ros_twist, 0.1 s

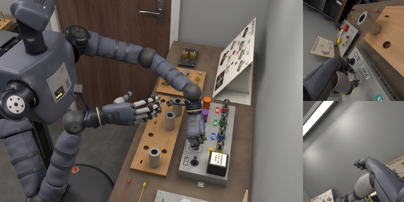R 499 -90 385, 33 93 -14, 92 -28 29, 96, tips 15 -12 123, 21 106 124, 4 106 125, -13 107 122, -28 104 102. L 666 90 22, 36 3 -93, -8 100 0, 5, tips 15 -34 123, 15 -63 125, 6 -45 62, -10 -43 56, -22 -42 51. Base. Camera 790 -815 1072, -25 70 -67, 94 34 0

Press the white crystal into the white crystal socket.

right_twist: {linear: {x: 0.000, y: 0.000, z: 0.000}, angular: {x: 0.00, y: 0.00, z: 0.00}}
right_gripper: {position: 0.096}
right_thumb: {thumb_x: 0.000, thumb_y: 0.000, thumb_z: 0.000}
right_index: {index_x: 0.000, index_y: 0.000, index_z: 0.000}
right_middle: {middle_x: 0.000, middle_y: 0.000, middle_z: 0.000}
right_ring: {ring_x: 0.000, ring_y: 0.000, ring_z: 0.000}
right_little: {little_x: 0.000, little_y: 0.000, little_z: 0.000}
left_twist: {linear: {x: 0.000, y: 0.000, z: 0.000}, angular: {x: 0.00, y: 0.00, z: 0.00}}
left_gripper: {position: 0.000}
left_thumb: {thumb_x: -0.006, thumb_y: 0.023, thumb_z: 0.015}
left_index: {index_x: -0.006, index_y: -0.030, index_z: 0.023}
left_middle: {middle_x: 0.000, middle_y: 0.000, middle_z: 0.000}
left_ring: {ring_x: 0.000, ring_y: 0.000, ring_z: 0.000}
left_little: {little_x: 0.000, little_y: 0.000, little_z: 0.000}
cmd_vel: {linear: {x: 0.000, y: 0.000}, angular: {z: 0.00}}
